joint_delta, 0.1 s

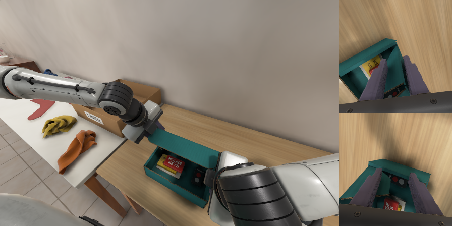R joints 103 17 -100 136 -109 92 34, 346 -54 118, 45 -3 -89, -89 7 -45, 56. L joints 117 60 -114 135 77 -62 147, 428 172 146, 42 -20 -89, 82 -33 46, 34. Torso joints 307. Base. Camera 151 31 510, 74 28 -61, 36 -93 0

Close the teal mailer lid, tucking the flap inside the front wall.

R500497501498501500500499 L492500495507477501517499 B500500500
